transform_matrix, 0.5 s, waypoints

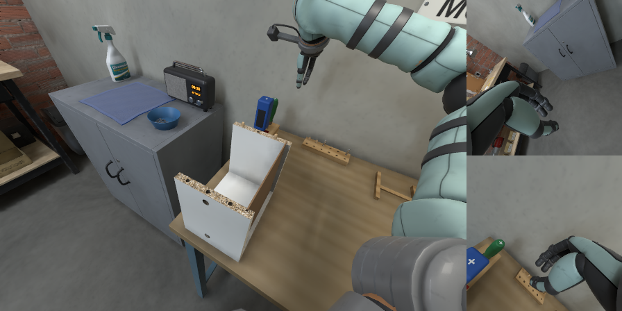R 494 -476 294, 1 -9 -100, 46 -88 8, 17, tips 13 24 104, 20 54 105, 5 54 105. L 372 657 148, -1 1 -100, -95 32 1, 16, tips 12 -25 105, 20 -54 105, 5 -54 105. Base. Head -30 35. Camera 147 -43 472, 61 -41 -67, -49 -87 8
right matrix: 0.889 0.459 0.008 0.494 0.458 -0.885 -0.086 -0.476 -0.033 0.080 -0.996 0.294; gripper: 0.017; thumb: 0.013 0.024 0.104; index: 0.020 0.054 0.105; middle: 0.005 0.054 0.105
left matrix: -0.321 -0.947 -0.008 0.372 -0.947 0.321 0.009 0.657 -0.005 0.011 -1.000 0.148; gripper: 0.016; thumb: 0.012 -0.025 0.105; index: 0.020 -0.054 0.105; middle: 0.005 -0.054 0.105
base: 0.000 0.000 0.000
head: -0.521 0.612

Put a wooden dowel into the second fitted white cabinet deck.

right matrix: 0.998 -0.057 -0.022 0.484 -0.060 -0.990 -0.130 -0.628 -0.014 0.131 -0.991 0.155; gripper: 0.016; thumb: 0.013 0.025 0.104
left matrix: -0.321 -0.947 -0.009 0.372 -0.947 0.321 0.009 0.657 -0.005 0.011 -1.000 0.148; thumb: 0.013 -0.025 0.105
base: 0.000 0.000 0.001
head: -0.520 0.612
